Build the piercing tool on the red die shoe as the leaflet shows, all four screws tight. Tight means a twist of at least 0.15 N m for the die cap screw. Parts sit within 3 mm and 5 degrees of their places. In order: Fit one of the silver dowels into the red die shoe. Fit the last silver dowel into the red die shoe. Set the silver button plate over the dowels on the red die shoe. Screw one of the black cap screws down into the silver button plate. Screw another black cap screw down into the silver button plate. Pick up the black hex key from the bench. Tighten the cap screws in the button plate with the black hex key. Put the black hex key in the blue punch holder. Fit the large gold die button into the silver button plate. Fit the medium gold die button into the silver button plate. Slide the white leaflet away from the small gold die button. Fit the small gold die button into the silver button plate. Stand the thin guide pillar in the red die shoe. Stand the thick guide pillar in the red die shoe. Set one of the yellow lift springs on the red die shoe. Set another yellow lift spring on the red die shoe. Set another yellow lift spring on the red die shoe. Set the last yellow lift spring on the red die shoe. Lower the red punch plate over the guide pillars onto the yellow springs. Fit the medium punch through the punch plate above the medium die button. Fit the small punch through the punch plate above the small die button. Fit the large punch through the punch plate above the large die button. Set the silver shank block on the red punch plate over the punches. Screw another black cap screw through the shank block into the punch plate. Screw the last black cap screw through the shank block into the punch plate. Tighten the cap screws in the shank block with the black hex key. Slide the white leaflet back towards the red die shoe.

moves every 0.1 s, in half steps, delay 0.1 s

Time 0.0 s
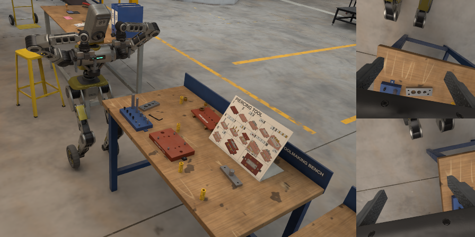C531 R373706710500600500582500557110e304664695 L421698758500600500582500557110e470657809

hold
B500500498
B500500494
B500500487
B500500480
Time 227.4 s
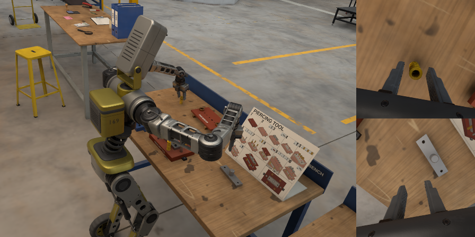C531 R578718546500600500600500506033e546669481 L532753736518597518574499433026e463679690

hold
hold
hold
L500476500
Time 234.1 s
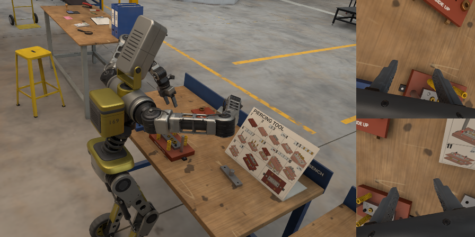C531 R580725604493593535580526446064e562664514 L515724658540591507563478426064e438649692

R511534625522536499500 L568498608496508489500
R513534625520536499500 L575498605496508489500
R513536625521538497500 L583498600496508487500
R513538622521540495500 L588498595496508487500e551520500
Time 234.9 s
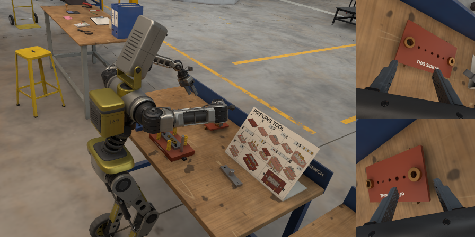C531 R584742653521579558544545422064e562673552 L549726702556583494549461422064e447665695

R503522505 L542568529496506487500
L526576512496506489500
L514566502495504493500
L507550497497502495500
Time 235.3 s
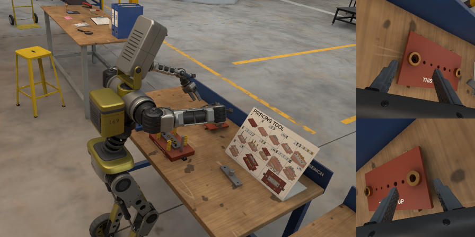C531 R585746654526576559540547421064e561676556 L557742709562578488542454421064e456679693

L503528496
hold
L500500498
hold
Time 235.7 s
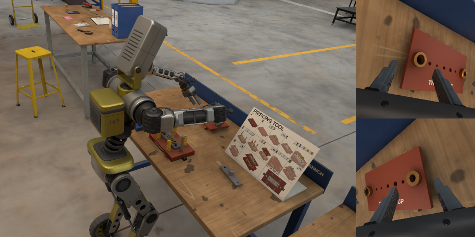C531 R585746654526576559540547421064e561676556 L557746709563576486540453422064e457684692

R502502502 L502502498
R505512509500502500500 L511510498500502500500
R508524515e490510525 L521522493
R509528520e488516526 L526528492
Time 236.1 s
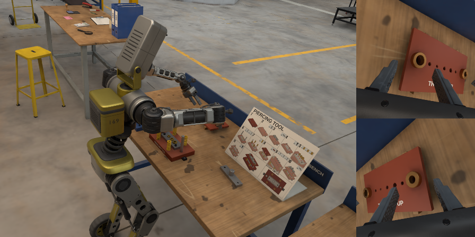C531 R586748655526577559540547421064e561677557 L559748708563577486540453421064e459685692

R511526520 L525526494
R509524518 L521526495
R507522517 L519524495
R508520515 L519522497
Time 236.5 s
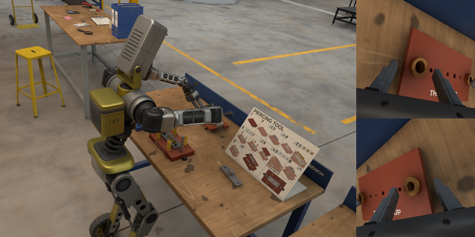C531 R588754659526577559540547421064e558681562 L564754707563577486540453421064e466689687

R506518513 L517518497
R505510509 L509512497
hold
hold
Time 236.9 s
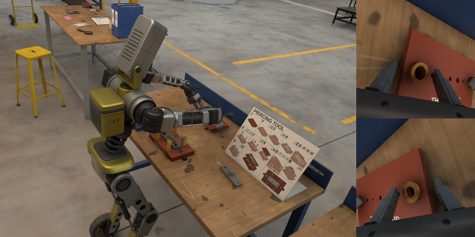C531 R589757662526577559540547421064e556686566 L567757706563577486540453421064e470692684

hold
hold
R502500498500500500460 L502502500500502498460
R502500498500500500460 L502502500500502498460
R500500500500500500460 L500500498500500500460
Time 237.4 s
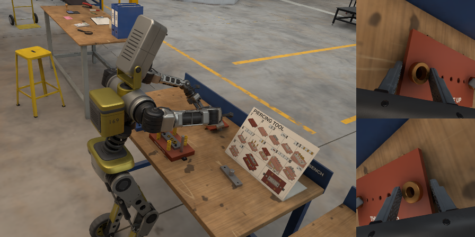C531 R589757662526577559540547421048e556686566 L567757706563576486539453421048e470693684

R500500500500500500490 L500500498500500500490
R500500500500500500490 L500500498500500500490
R500500500500500500490 L500500498500500500490
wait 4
R494486513 L506484485
R488470524 L512468476
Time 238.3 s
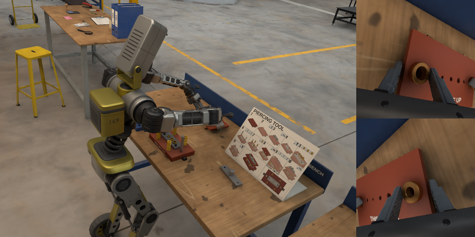C531 R589757662526576559540547421049e556686566 L567757706563576486539453421049e470693684

R486446526 L514446474
R484424526 L516424474
R482408524 L517410472
R482408524 L515410470499504494500
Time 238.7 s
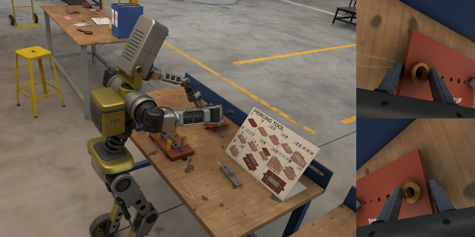C531 R590752662527578556539545419049e556682566 L566752706561578488542454422049e468687686

R484406526506496499500 L515410472
R484404524 L515408470499502492500
R480402521508494499500 L511406467
R477404517 L508406463
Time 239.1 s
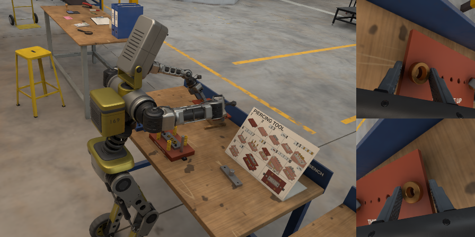C531 R590738662527578556540544420049e558674563 L566738706561578489544454423049e465679689

R469410503508494501500 L502412450499504494500
R461418488 L492420434499502492500
R450434470508492499500 L481436414499502492500
R442448456e510450437 L471450400
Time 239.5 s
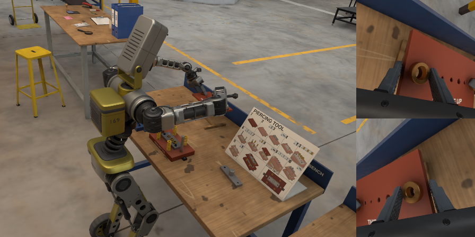C531 R588725658525578557541544420049e560666557 L563725702561578491546455424049e459669692

R437460448508492501500 L466464393499504494500e461450504
R436466445508492501500 L466470391499504494500e470452499
R436470445508492501500 L466474391e476456496
R435472447508492499500 L465476391497504491500
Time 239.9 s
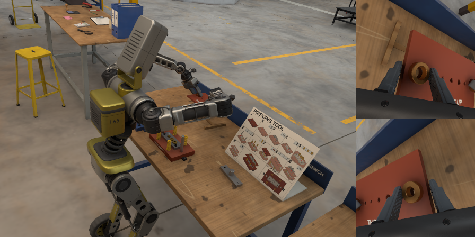C531 R580722642524579557543544421049e563658541 L554721685562578493548455425049e450660693

R435472447508490499500 L465476391e482474497
R435472447 L465474391497504493500e488492500
R435472447508490499500 L465474391
R435472449508490499500 L466476391497506491500
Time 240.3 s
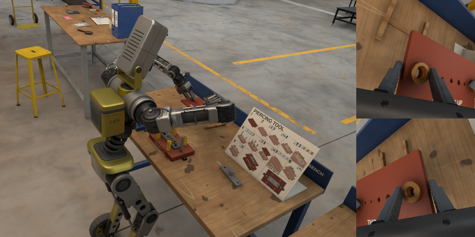C531 R570722625523579557544544422049e563656525 L543721668562578495551455426049e445655693

R438474454510490500500 L470476398499506492500
R443474461510490500500e486500445 L473476405
R451476476e488496462 L482480420497506493500
R460476494 L492480438
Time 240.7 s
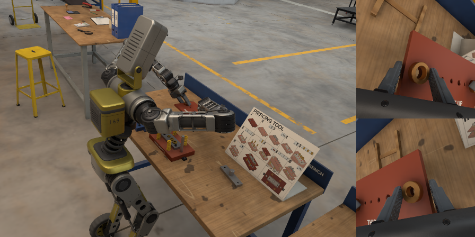C531 R562721610522579557545544423049e560658509 L534721652562578497552456427049e444654693

R470476511510492500500 L503480456
R477476521
hold
hold
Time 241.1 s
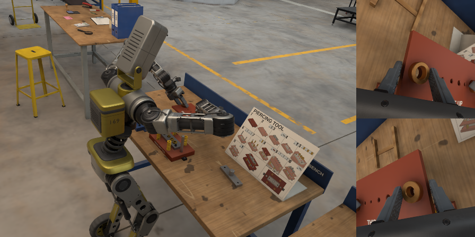C531 R559721606521579557546544423049e559658505 L531721648562578497553456428049e445654693

B495500500
B484500500
B469500500
B455500500
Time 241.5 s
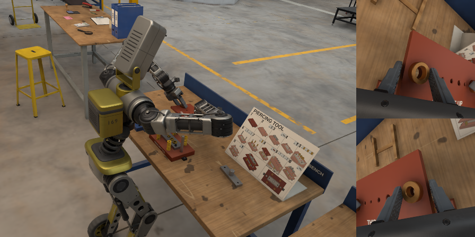C531 R556722604521579557546544423049e556658504 L528721646562579497553456428049e442654692

B448500500
R474472522 L509476467 B448500500
B454500500
B466500500
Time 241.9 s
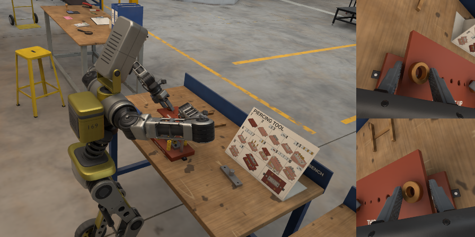C531 R536721591521579557546544423049e538658492 L508721633562578497553456428049e424654680

L515480472 B482500500
hold
hold
R482476527510492500500
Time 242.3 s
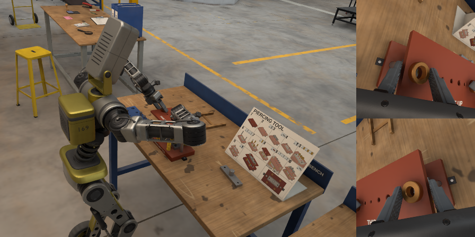C531 R530721587521579557546544423049e530658486 L503721629562578497553456428049e416654674

hold
hold
hold
hold
R478486523511492496500 L513490470500510490500
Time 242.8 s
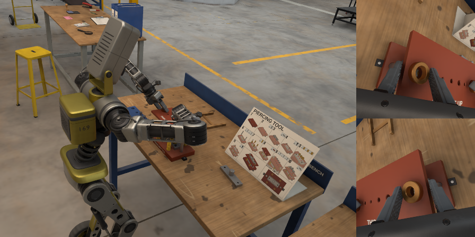C531 R531721587521579557546544423049e530658487 L503721629562578497553455428049e416654675

R478498523513492492500 L515502470500510486500
R478504523513492492500 L513508470500510486500
R478498523513492492500 L513502470502510486500
R476488523 L511492467500510488500
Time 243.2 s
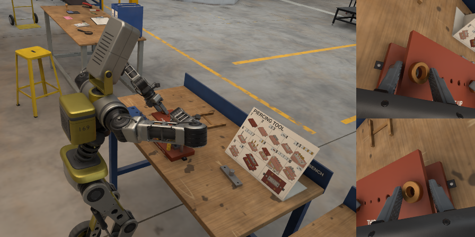C531 R531725587525577559547543423049e531661487 L503725629565576498551455427049e417659676

hold
R478476525
hold
L513478470
R478480525 L513482470
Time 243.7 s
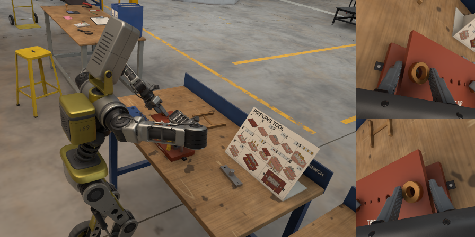C531 R531727587526576559548543423049e531663487 L503727629566575499550454426049e417661676

R478486525511490498500 L513488472499510492500
R478488525 L513490472500510490500
R478488525511490498500 L513490470
R476486525 L511488469
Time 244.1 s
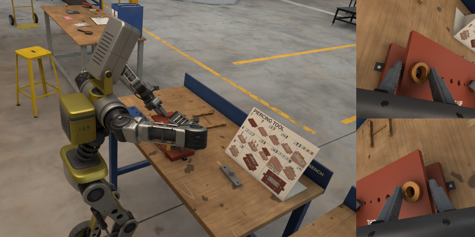C531 R531728587527576559548543424049e532664487 L504729629567574499549454426049e418662676

R476486525 L511488469
R476488525 L511490469e515498496
R478488525 L513490472
R478488525 L513488470
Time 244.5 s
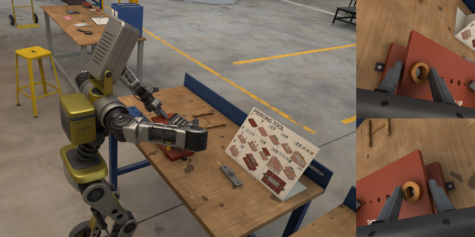C531 R531731587527575560549543424049e532666487 L503731629568574499549454426049e418664676

R476486525 L511488469
L511484469
hold
hold
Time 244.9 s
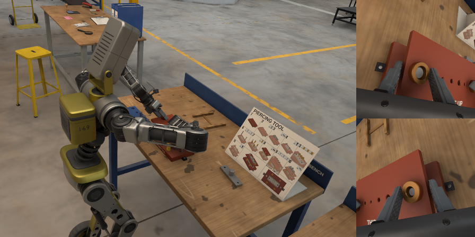C531 R531733587527575560549543424049e532667488 L503733629567574499549454426049e419665677

R478482525507490497500e503492519 L513484470503510494500
R478488525505490495500e506490525 L513490470505510497500
R476492525501490494500e507494530 L511494469506510499500
R476492525497490491500e511492536 L513494470510510500500
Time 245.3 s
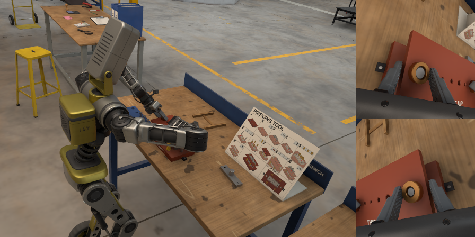C531 R531734587528575560549543424049e533667488 L504735629567574500549455426049e420666676

R476494525497490491500 L511496469510510502500
R476490527499490492500 L513494470510510500500
R473490528501490494500 L511498469508510499500
R475484530505490497500 L513496470508510501500
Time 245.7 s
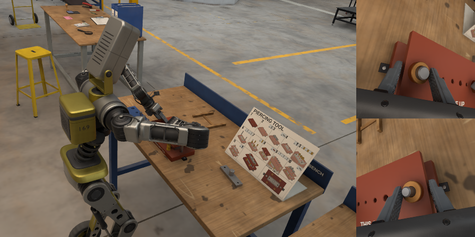C531 R531738586531578554551534421048e534667493 L503737629565576504551461423049e423666675

R475484530506490499500 L513496470508510501500
R475488528 L513500470
R478492527 L510500473
R482498524 L507502479
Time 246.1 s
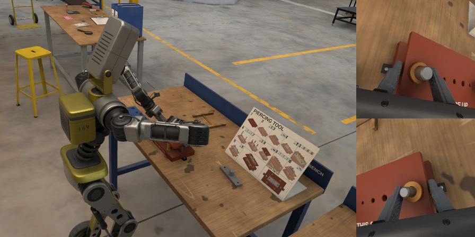C531 R531739586534580550552528419047e535666496 L503739629563577507551465422050e426667675

R487504518 L507504483e513496492
R490508513511492506500 L506506489502508500500e511494496
R492510511 L503508492
R494512509505494505516 L503510494502506502515
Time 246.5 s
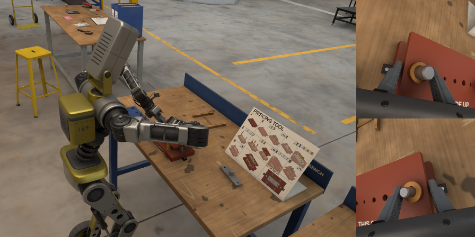C531 R531739586534578552553530421048e535668495 L503740629564576506550464421049e425667675

L503512494
R501506504
hold
R500502500 L500504500
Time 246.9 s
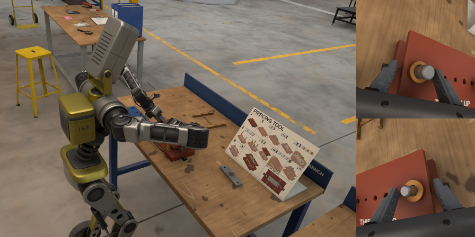C531 R530740587531577555555533423064e535669494 L503741629564576505548464420064e426667675

R497492491 L492494499
R492482485500500500500 L482484499
R489474482e491484478 L478474499
R489474482e491480480 L480474499
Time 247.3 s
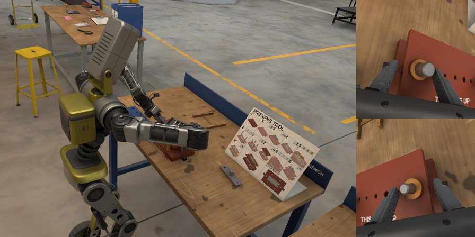C531 R530739586531577555555533423064e534668492 L502739628564577505548465420064e424666675

R494484489 L488484500
hold
hold
hold
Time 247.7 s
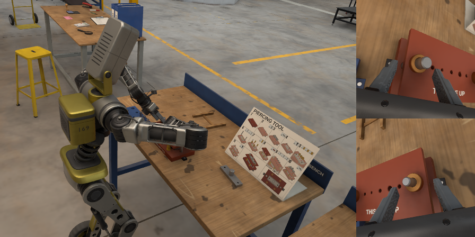C531 R528735583531577555555533423064e533665489 L499736628564577505548465420064e421664676

hold
hold
L502500500
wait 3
R500478500 L500476500
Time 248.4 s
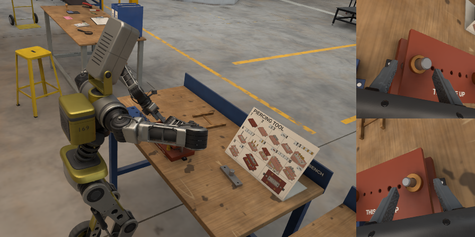C531 R528735583531577555555533423064e533665489 L499736628564577505548465420064e421664676

R502454498498502500500 L497454504500500502500e484460498
R506440487491506505500 L485452516499502518500e479440491
R510436473484512510500 L473460528498504536472e473446492
R523444445480518513500 L456488548498506548500e465476501
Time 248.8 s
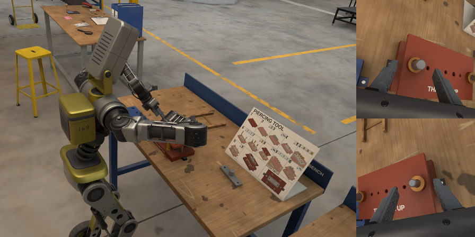C531 R529727582531579552553532421064e531660487 L498728630559580505550468419064e418656675

R536456411475522518500 L432530572497506556500e467500505
R544468389472522522500 L427560576495506556500e481512507
R545476382472522522500 L439572563498506552500e507530509
R545482380474522522500 L459568542499506542500e527540506
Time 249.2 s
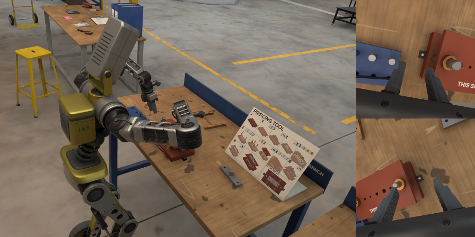C531 R536716564526591533536522409064e524656475 L485732644524597501555487418036e412654675

R547484380474522524500 L477554521500504528500
R542494387476522527500 L489532506501502516500
R536510398476524527500 L496514501
R526524425478520523500
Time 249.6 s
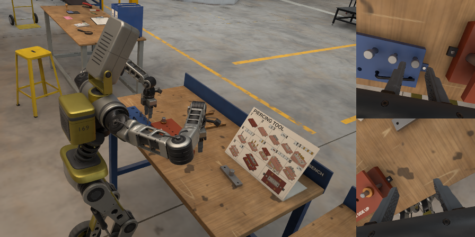C531 R545712539512598512518510402064e517662463 L479744650501600500554499416036e417661676

R512534459485514516500
R506530485491510509500
R503514494
hold
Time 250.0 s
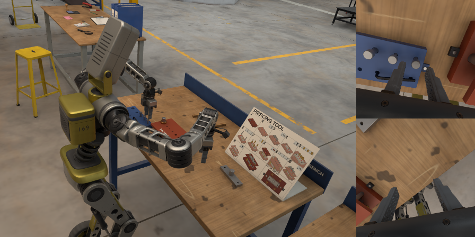C531 R549718528500600501506501400064e517664463 L479745650500600500554500416036e418661676

hold
L502502500
L502512500
L500524500
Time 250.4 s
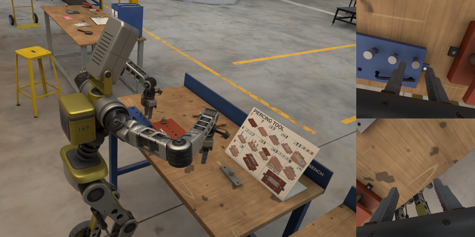C531 R549718528500600500505500400064e517664463 L479745650501600500554500416036e418661676

L498530500
L498528500498500502500
L500516500
hold
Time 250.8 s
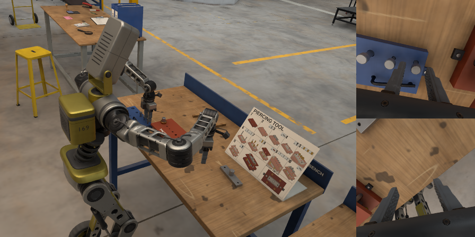C531 R549718528500600500505500400064e517664463 L479750650500600500554500416036e419664676

hold
L500500500500500500464
hold
hold
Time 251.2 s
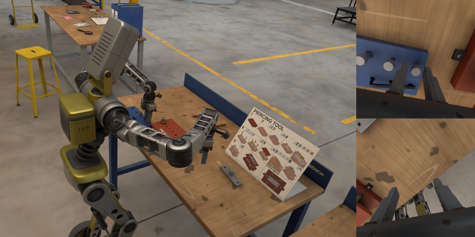C531 R549718528500600500505500400064e517664463 L479751650500600499554500416017e419664676

hold
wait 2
L500478500
L500452498
L501424494
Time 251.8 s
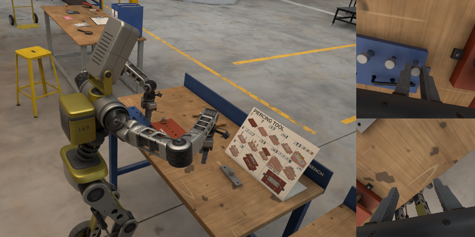C531 R549718528500600500505500400064e517664463 L479748650500600499554500416017e419663676

L504404486e485454492
L510402459
L517414430
L527440407
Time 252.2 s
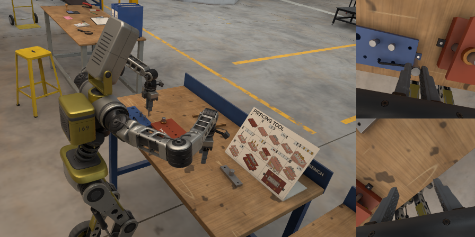C531 R549718528500600500505500400064e517664463 L480728643500600499554499416017e417654674

L537468394
L555482395e593472450
L575484407
R500502500 L595484426
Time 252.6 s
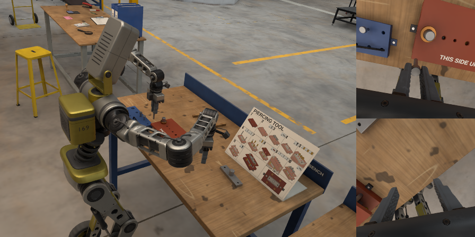C531 R549718528500600500505500400064e517664463 L491720621499600500554500416017e433647666

L602488441
L598504457
L582524468
L551538484
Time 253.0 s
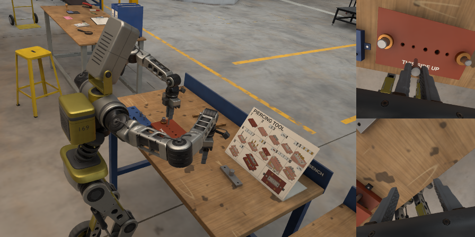C531 R549719528500600500505500400064e517664463 L512720608499600499554500416017e453648651

L521540497
L504526503
hold
hold
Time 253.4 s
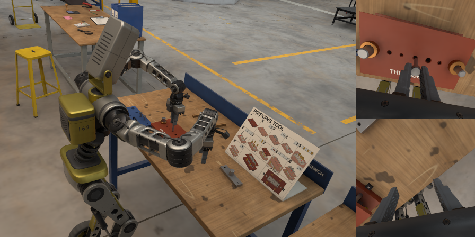C531 R549719528500600500505500400064e517664463 L516726607500600499554500416017e459653647

hold
L502502502
L501506504500500502500
L500510502
L500510502500500502500
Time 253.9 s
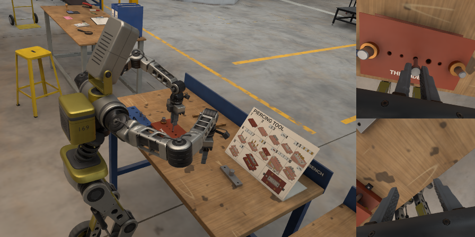C531 R549719528500600500505500400064e517664463 L516727607499600499554500416017e459654647

L500510502
L500512500
L500512500
L502510502
